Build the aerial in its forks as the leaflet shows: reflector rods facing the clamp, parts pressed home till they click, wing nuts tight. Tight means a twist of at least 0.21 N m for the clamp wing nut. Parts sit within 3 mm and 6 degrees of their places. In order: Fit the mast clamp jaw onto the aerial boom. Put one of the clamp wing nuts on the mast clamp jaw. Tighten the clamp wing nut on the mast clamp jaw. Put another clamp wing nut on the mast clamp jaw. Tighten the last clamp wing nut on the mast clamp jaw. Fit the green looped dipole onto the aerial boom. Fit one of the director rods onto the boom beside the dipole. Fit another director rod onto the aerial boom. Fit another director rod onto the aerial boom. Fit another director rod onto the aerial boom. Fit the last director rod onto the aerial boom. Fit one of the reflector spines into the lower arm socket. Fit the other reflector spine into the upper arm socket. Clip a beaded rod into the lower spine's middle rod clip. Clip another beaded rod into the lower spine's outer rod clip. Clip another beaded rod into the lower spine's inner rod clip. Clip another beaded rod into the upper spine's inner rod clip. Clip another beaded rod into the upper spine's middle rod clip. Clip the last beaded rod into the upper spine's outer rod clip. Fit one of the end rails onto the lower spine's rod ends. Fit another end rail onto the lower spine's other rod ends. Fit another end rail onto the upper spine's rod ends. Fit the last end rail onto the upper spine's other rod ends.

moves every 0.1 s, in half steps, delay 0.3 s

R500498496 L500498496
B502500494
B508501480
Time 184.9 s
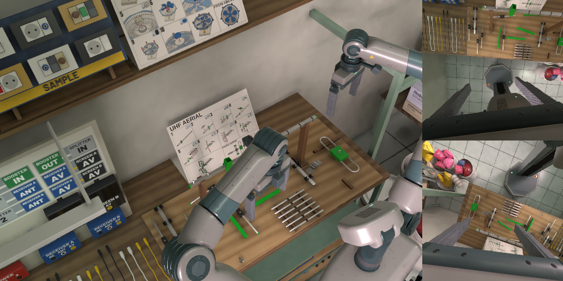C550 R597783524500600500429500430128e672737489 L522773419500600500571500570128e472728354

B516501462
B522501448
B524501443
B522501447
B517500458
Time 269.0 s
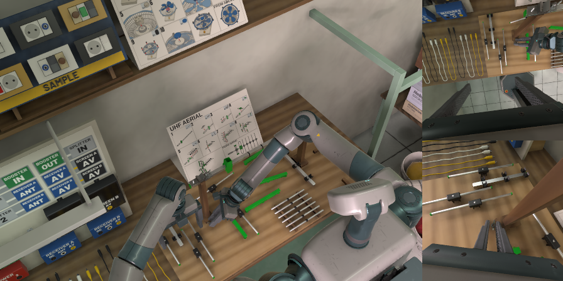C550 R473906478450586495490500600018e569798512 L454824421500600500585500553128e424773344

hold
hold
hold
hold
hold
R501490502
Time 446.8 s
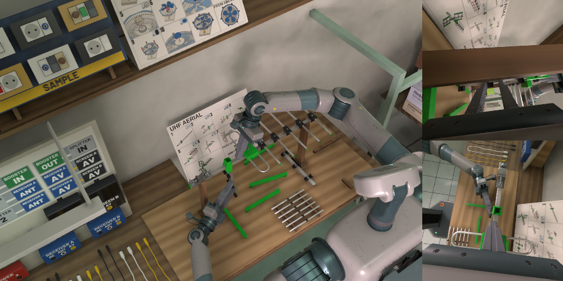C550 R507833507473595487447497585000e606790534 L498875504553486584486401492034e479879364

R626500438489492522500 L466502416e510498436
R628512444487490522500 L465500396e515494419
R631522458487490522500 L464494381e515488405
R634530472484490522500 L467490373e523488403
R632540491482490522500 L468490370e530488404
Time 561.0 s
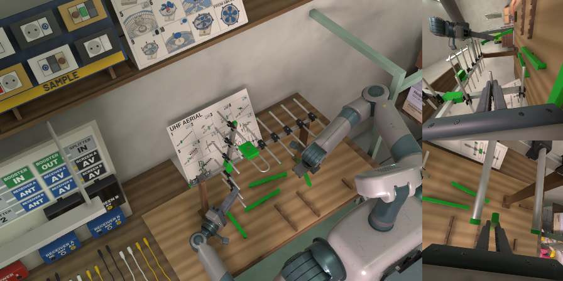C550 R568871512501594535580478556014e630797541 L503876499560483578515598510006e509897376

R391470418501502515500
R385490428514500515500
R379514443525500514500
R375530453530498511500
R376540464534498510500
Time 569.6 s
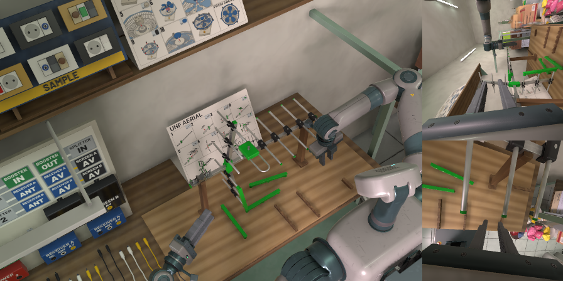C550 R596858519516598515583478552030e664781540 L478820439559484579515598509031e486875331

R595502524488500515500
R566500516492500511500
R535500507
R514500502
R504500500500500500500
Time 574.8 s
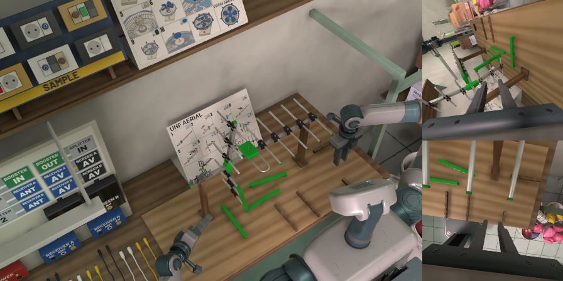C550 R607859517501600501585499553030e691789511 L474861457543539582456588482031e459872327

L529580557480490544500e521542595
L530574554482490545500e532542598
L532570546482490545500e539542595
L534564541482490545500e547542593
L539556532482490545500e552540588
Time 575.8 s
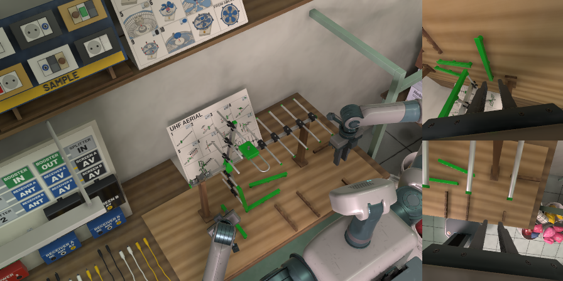C550 R607859517500600500585499553030e691789511 L489895479492573567417533455031e473888365

L540498477493494535500
L528494479497496524500
L513496487497498513500
hold
hold
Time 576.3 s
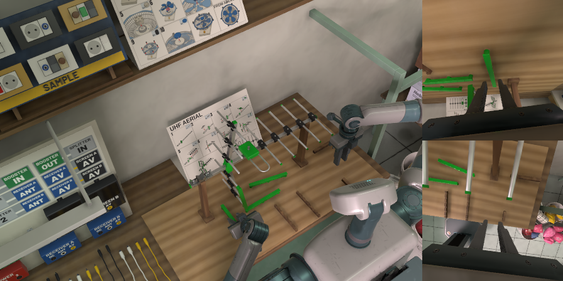C550 R607859517500600500585499553030e691789511 L498898477468572562414505449031e483893373

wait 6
L498498496
hold
hold
hold
L498510496500498500500
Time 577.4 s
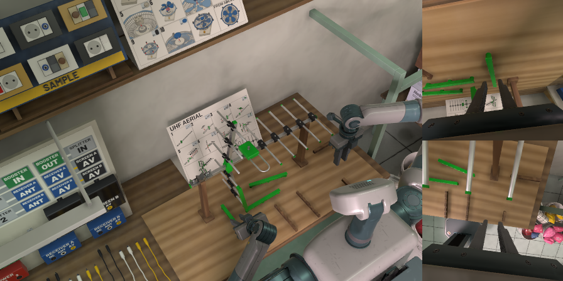C550 R607859517500600500585499553030e691789511 L500897476463571561415500448031e484893374

L497522495
L497538495501498502500
L498546496
L499542498
L499532498
L499518498
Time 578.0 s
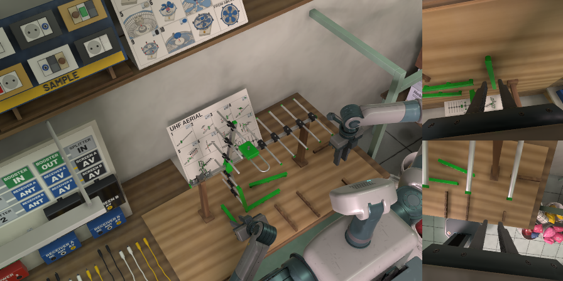C550 R607859517500600500585499553030e691789511 L499902475462571560415500447031e485894371

hold
hold
L499498498500500500468
hold
hold
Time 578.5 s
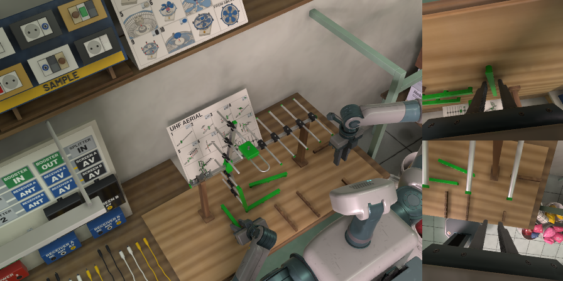C550 R607859517500600500585499553030e691789511 L499907476462570560415500447031e485894368

hold
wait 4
L501488497
L498476496
L496458496498502496500
L487450493493506495500e483490529
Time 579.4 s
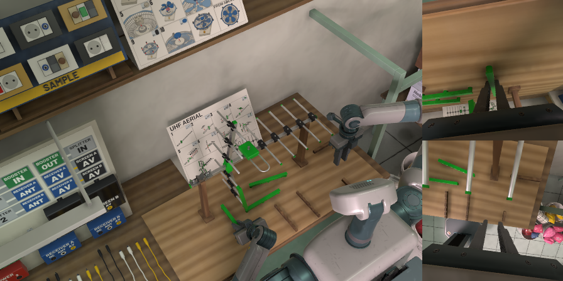C550 R607859517500600500585499553030e691789511 L499907476462570560415499447014e485894369

L478456489486512489500e463480525
L467468483479520486500e444470517
L458478474475524481500e427460506
L456480466473528478500e421454500
L454472454472528476500e409442492
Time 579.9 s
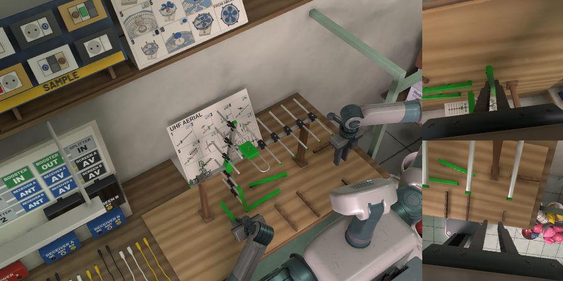C550 R607859517500600500585499553030e691789511 L498900475466573559413500450014e482892372

L451462444471530474500e385418486
L447446431470528477500e359386478
L443432419470524477500e348358465
L440422412474518480500e352338452
L438416408475512481500e370332438
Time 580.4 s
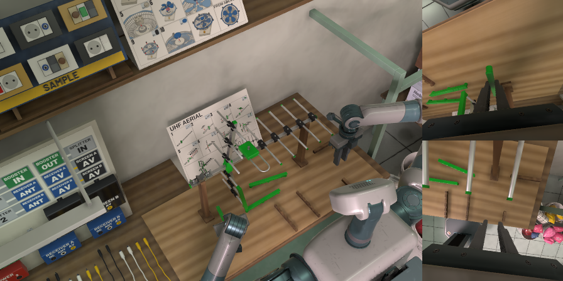C550 R607859517500600500585499553030e691789511 L487894466491588546405507469014e458877371

L435412407477506485500e401350438
L434410410478500489500e425362437
L432410411478492493500e443376441
L431412412477484498500e452376446
L433420413475476504500e462384456
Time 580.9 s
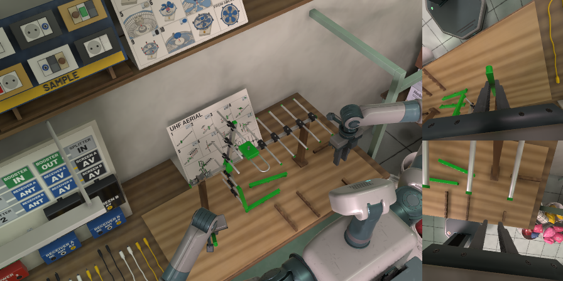C550 R607859517500600500585499553030e692789511 L474877449507595529404514478014e432845359

L439430414474470506500e470388459
L449450422472468507500e477408469
L458470430474468506500e487428480
L471490447478474505500e492456488
L481500463484480504500e496476493
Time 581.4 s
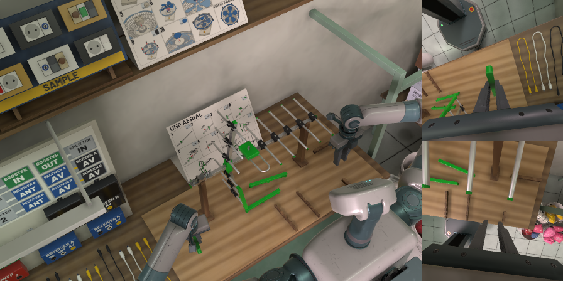C550 R607859516500600500585499553030e691789511 L460860431503599514408508462014e424820348

L490504480e499486503
Le500496504
L500500496498498501500
L501498497
hold
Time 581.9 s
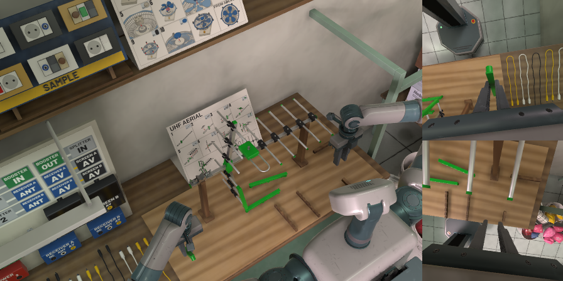C550 R607859517500600500585499553030e691789511 L455858422499600501415500448014e423814346

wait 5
R501502497 L504504498
R501516497e496516502 L504516498e499518503
R501534497e496536502 L502534499e500538504
R502552499e496552502 L499552498e501554502
R500562500e496556502 L500560500e500558500
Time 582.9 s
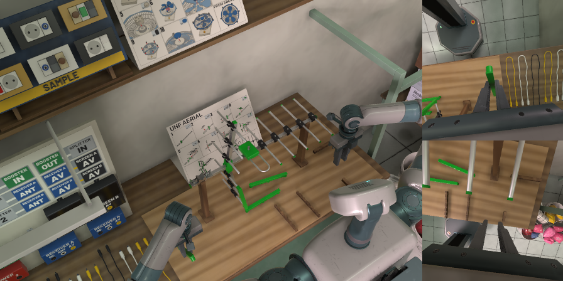C550 R607859517500600500585499553030e691790511 L454859422499600500415499447014e423814346

R502564499e498558501 L502564499e500558500
R501556497e498556501 L501556497e499558503
R501538497e498550501 L501540497e500550504
hold
hold
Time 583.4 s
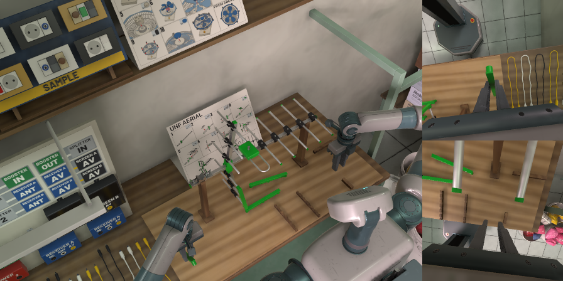C550 R607871517501600500585499553030e691802511 L455871422499600500415499447014e423826346

R502500499
hold
hold
hold
R489490492496504502500 L513488504500500496500
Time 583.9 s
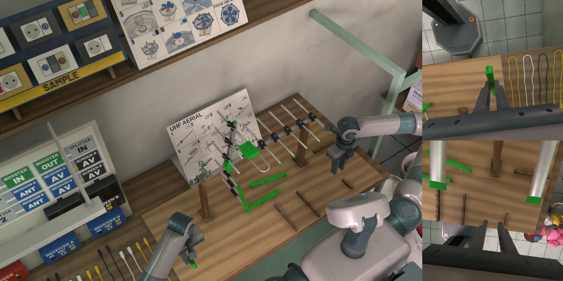C550 R607874516500600500585499553030e692805511 L454875422499600500415499447014e423829346

R473478482490508503500 L530476511503498492500e496490522
R448456468480514505500 L556454526503496485500e492480542
R428440456472520507500 L577438537505494479500e491478558
R415426447466524508500 L595422546505492475500
R408420442464526509500 L603418549506490472500
R406416438462528510500e434468529 L609414550506490472500
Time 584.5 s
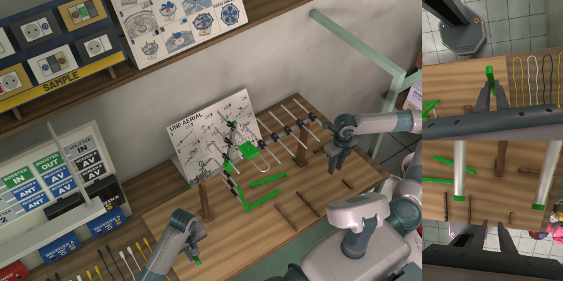C550 R601870513498600494588505548030e689804513 L460870424504600502416504446014e422828349

R403414437462528510500e435470526 L609412550505490470500
R403414437462528510500e442472523 L609412550505490470500
R404414439461528511500e443476520 L609410550505490470500
R404414439461528511500 L609410550508490471500
R405414441461528511503 L609410550508492471500
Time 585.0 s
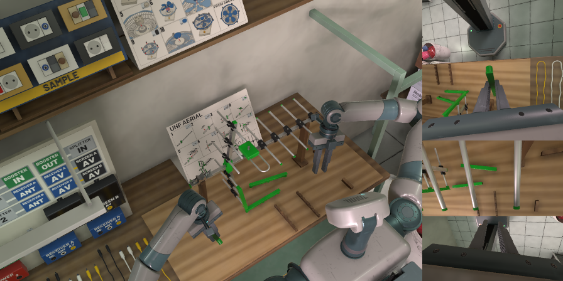C550 R581853501488594469594520527030e676798519 L482853435523597506423522440014e422824367

R405414441462528510500 L607410551508492471500
R403412442461530511500e451488514 L607410551507490470500e520470584
R402412440461530511500e453490513 L605410552507490470500e521468581
R402412440461530511500e452490511 L607410551508490471500
R404418439462528510500e452494511 L604412550506490472500
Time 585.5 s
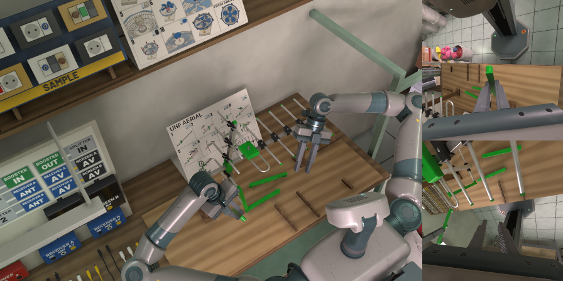C550 R559833488472580447595531497033e662793524 L507832448543589514435541436014e425817391

R409426441465526511500e455496509 L597418545507492474500
R427442449471520510500e463498507 L576434535504494478500
R448460459479514506500 L555452524505494484500
R471478474 L530472511
R487490487495504503500
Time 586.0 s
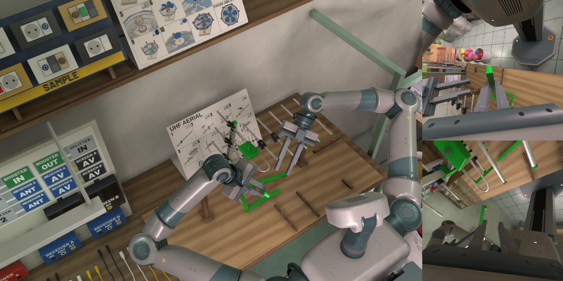C550 R540818477456563436590533471033e654790526 L526816458557580520447554434014e430811404

L504496500
hold
hold
hold
hold
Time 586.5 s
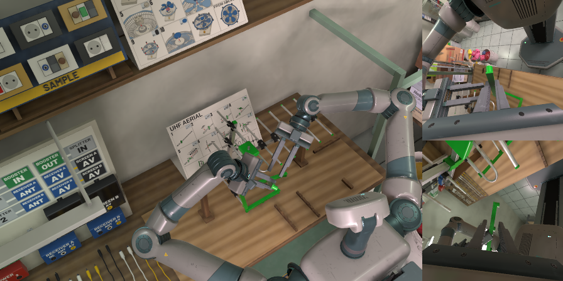C550 R535814473452558434588533465033e650790526 L531811460561576523452558434014e432809409

R498502492
R494508488502500499500
R487514480
R483520475
R480524470502502499500
R480524470
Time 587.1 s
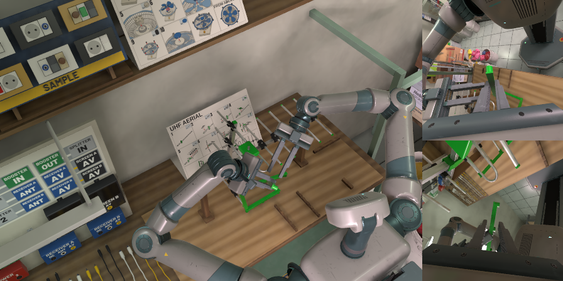C550 R534815472452558434588533465033e650790527 L531811460561576522452558434014e432809409

R485518474
R490514480
R495506489
hold
hold
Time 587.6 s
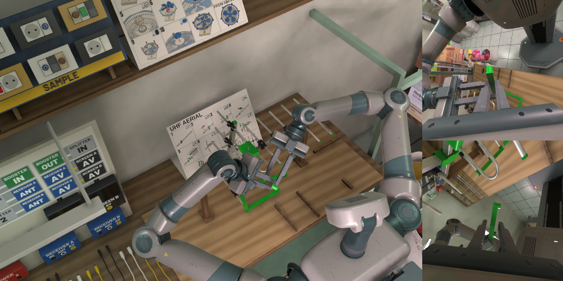C550 R530820467452559435588533464033e645790527 L531811460561576522452558434014e432809409

R501500497500500500467
hold
hold
R501498497
hold
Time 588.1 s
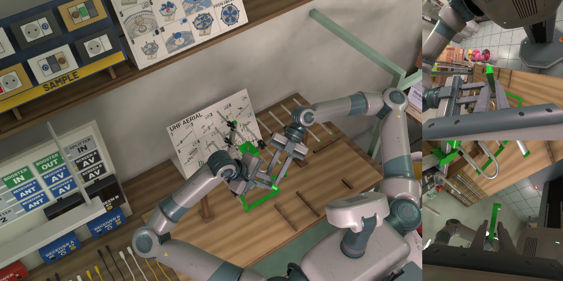C550 R530821466452559435588533464014e645791528 L531811460561576522452558434014e432809409

hold
hold
hold
L501498497500500500518
hold
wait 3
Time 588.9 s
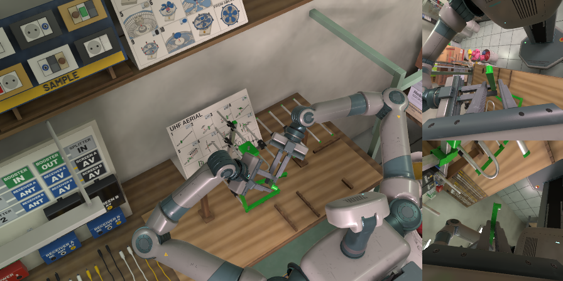C550 R530821466452559435588533464012e645791528 L531811460561576522452558434032e432809409

L499496498
L493490495
L485478492
L472466485
L459456481
L443464471504496503500
L425484462505492506500
L411516458508488512500
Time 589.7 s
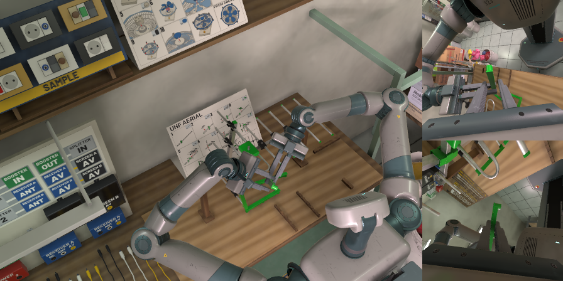C550 R530821466452559435588533464012e645791528 L529808459561576522452558434032e432808407

L400544459510486515500
L399570468514486518500e464542381
Re497496499 L399586482515486521500
L404598497516488523500
L410604512518490522500
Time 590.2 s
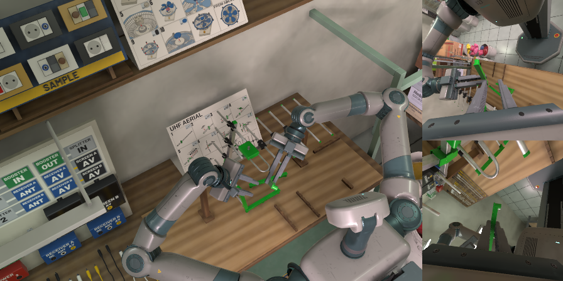C550 R530821466452559435588533464012e645791528 L513807452555578529453558434032e425809392

L414606526519492524500
L417606535520494526500
L420604545523494527500
L419602552523494528500
L418596560526494529500
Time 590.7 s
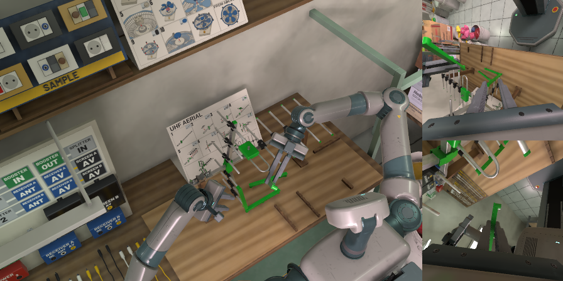C550 R529821466452559435588533464012e645790527 L492828453540580544449559437032e421821369

L416590565528492533500
L415582568531492534500
L418574568532490536500
L422566567532488536500
L426560562532484536500
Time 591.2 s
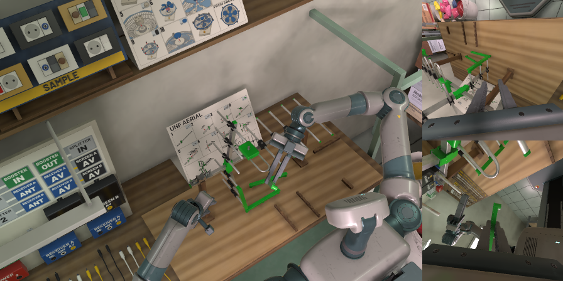C550 R529821466452559435588533464012e645790527 L474850464523578558440558445032e423832357

L432552557532482536500
L438548550529480535500
L447546541529480535500
L455546530527476536500
L467546519526474534500
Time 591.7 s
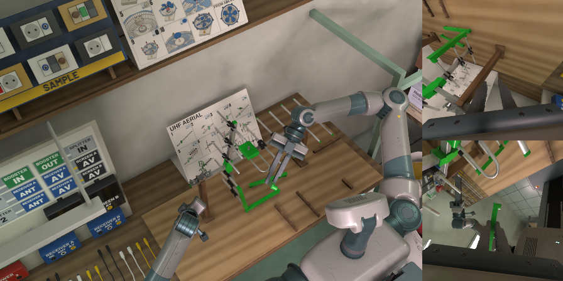C550 R529821466452559435588533464012e645790527 L457865478498566575430553452032e425843353

L479546508523472533500
L495546498522472534500
L510548488520470535500
L528548477519468533468
L548546467517468534500
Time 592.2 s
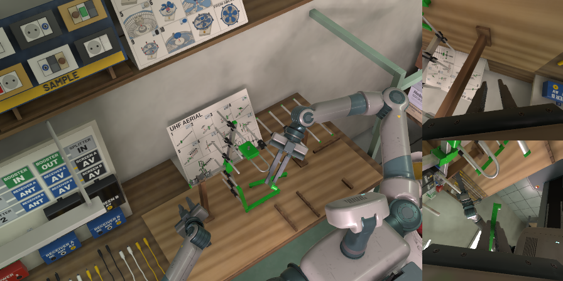C550 R529821466452559435588533464012e645790527 L448875484471547583426544449032e431859353

L569538458515470533500
L591532454512472532500
L610520456511476530500
L623510460507482528500
L631500471507490523500
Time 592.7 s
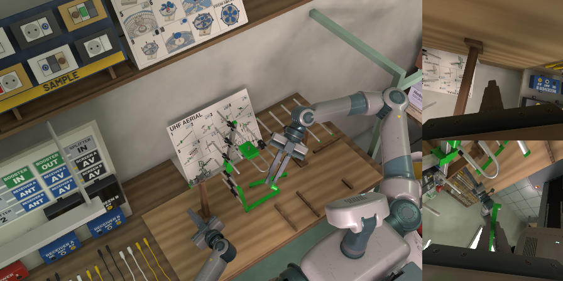C550 R529821466452559435588533464012e645790527 L453886479445527579428532438000e446882355

L636490485505498520500
L637484500505506518500
L637478518505512515500e577542551
L630478535506518512500e562528556
L623478552505524511500e546518560
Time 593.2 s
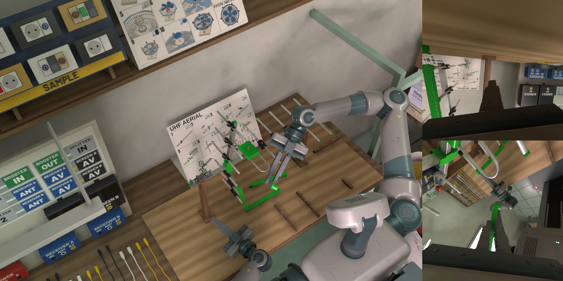C550 R530821466452559435588533464012e645790527 L479888472433511573430522432000e469902361

L602484556505526509500e531510552
L575488547504522504500e516504541
L547492530503514501500
hold
L509496504500504500500
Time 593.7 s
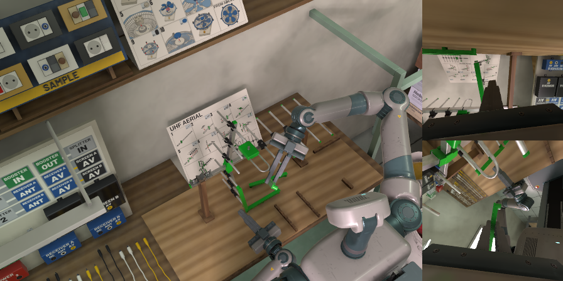C550 R530821466452559435588533464012e645790527 L507884480443501582419517444000e484909374

hold
hold
hold
Re497514504
Re491540509
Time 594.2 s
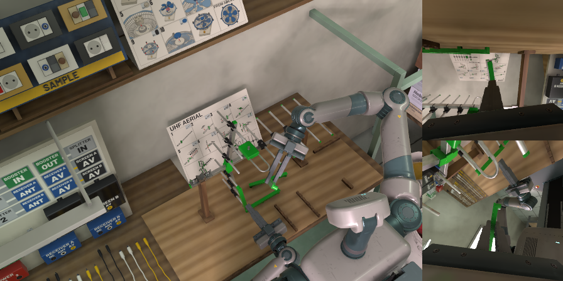C550 R530821466452559435588533464012e645790527 L512884483447501585416517448000e484909376

Re484562513
R500500496500498500500e478572514
Re477574512
Re476576510
Re472576507
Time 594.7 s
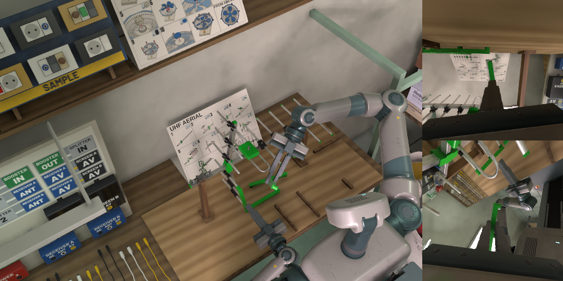C550 R530821466452559435588533464012e644795528 L512884483447501585416517448000e484909376

Re471578506 Le498498501
Re468578503
Re464582500
Re461582498
R499498498e467564497
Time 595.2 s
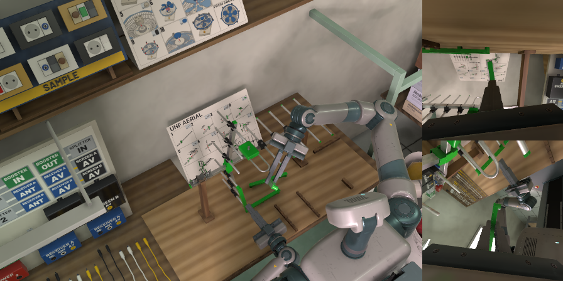C550 R530821466452559435588533465012e639810530 L512884483447501585416517448000e484909376

Re479538497 L501500497
hold
hold
hold
R512502492496504502500 L496498502
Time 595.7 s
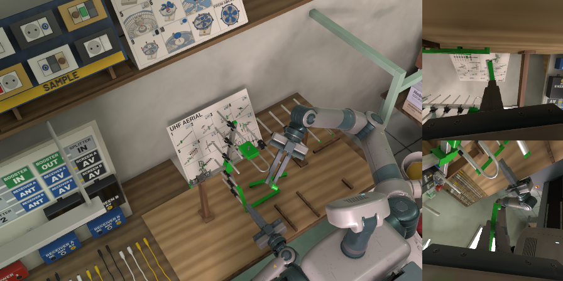C550 R530821466452559435588533465012e632824530 L512884483447501585416517448000e484909376

R525508487492508506500 L491498509
R547520483484516513500 L487498518
R568530483480520517500 L487498522
R582546494477520521500 L489498519
R587560508478518522500 L492498511
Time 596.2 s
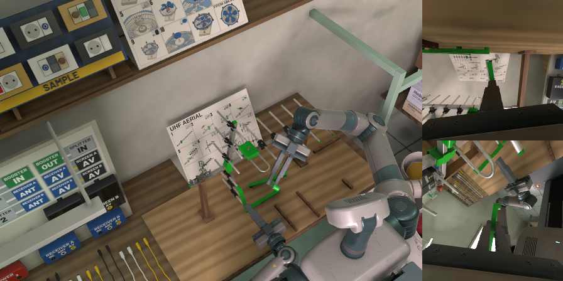C550 R532822465449556435586533462012e634826530 L511884484447501585416517448000e484909376

R577580524485514519500 L496498504
R561596532495512516500
R535612538503512510500e606548435
R509622540508516507500e576538446
R483624547509522504500e546536459
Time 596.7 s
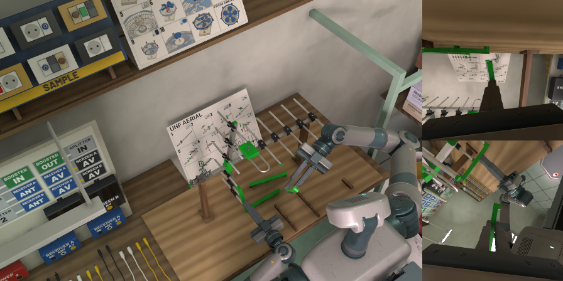C550 R550836468432537437573540445012e672845517 L509884488447501585416517448000e482908378

R462620553509528504500e524542468
R443608565504534504500e502548477
R430594574501536506500e485550483
R419578584496540506500
R412566592495542507500
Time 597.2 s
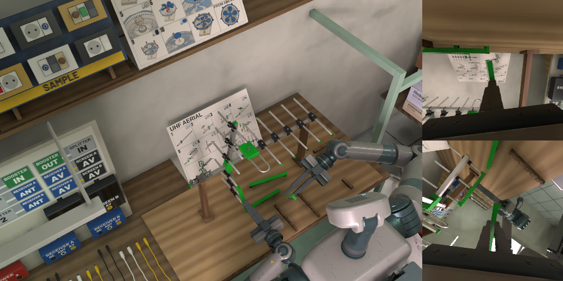C550 R546862478421536450561546436012e682854507 L509884488447501585416517448000e482908378

R408554598493542508500
R407542603489542510500
R407532608487542509500
R406526611483540511500
R407518612480538510500
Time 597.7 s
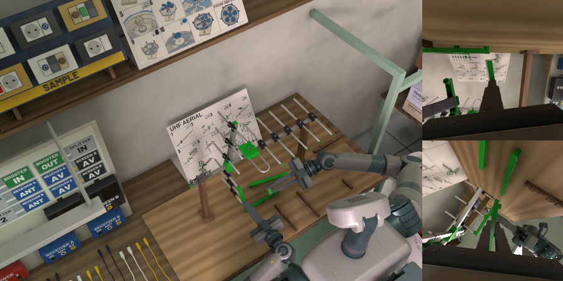C550 R530875496409530470541545421012e676863505 L509884488447501585416517448000e482908378

R407514612478534509500
R405510609475528508500
R404508603470522506500
R405506586468508503500
R410504566466494499500
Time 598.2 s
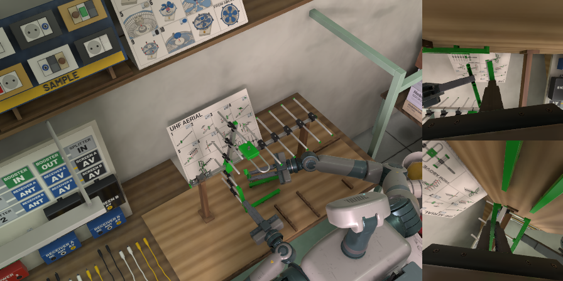C550 R511881520403521492515536408012e661874505 L509884488447501585416517448000e482908378

R418502537470480497500
R429500511473468496500
R438498489479462495500
R446498478484458495500
R452500471488456495500
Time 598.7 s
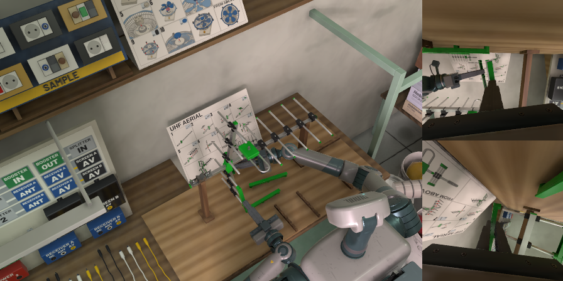C550 R491884535403518483519512403012e632879507 L509884488447501585416517448000e482908378

R459500472490458494500
R469498475493466495500
R479498481496476496500
R489496488
hold
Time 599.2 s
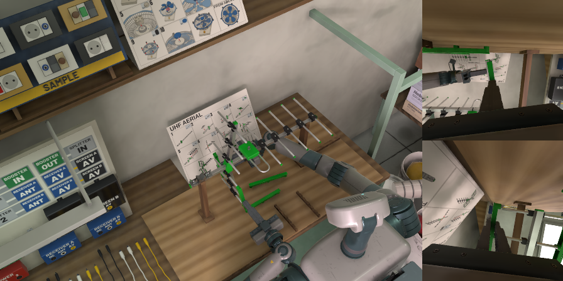C550 R481885531412518455546502411012e611874510 L509884488447501585416517448000e482908378

hold
hold
hold
hold
hold
R503498496501500502500
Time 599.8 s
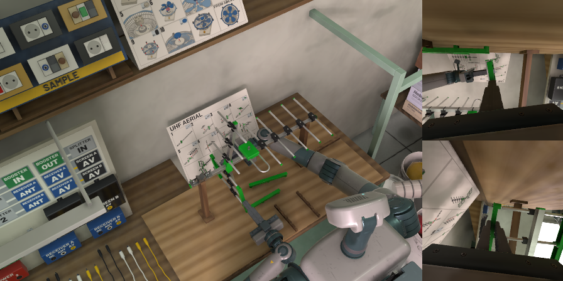C550 R479884529416518448553500415012e602869510 L509884488447501585416517448000e482908378

R503494496502498504500
R503492496
hold
R502496495
R504498491
R506498490e510502502
R507498487e513502503
